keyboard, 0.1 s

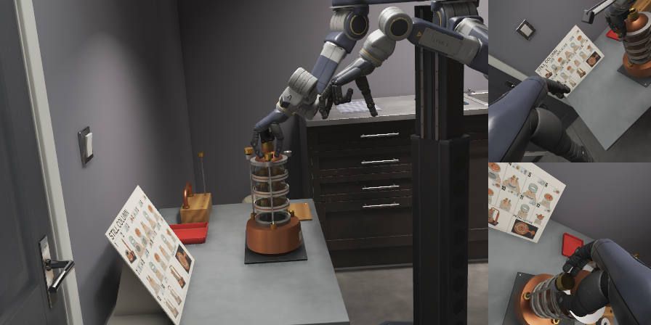R 42 419 1756, 0 100 0, -94 0 34, 32, tips 15 23 124, 23 70 125, 6 70 125, -10 40 62, -22 39 57. L 239 262 1465, 0 100 0, 96 0 -28, 96, tips 15 12 123, 24 -106 124, 6 -106 125, -10 -41 66, -21 -39 60. Base. Camera 753, -2 24 97, 100 8 0

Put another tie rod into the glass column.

R> q1 ring 0 0 1 little 0 -1 1
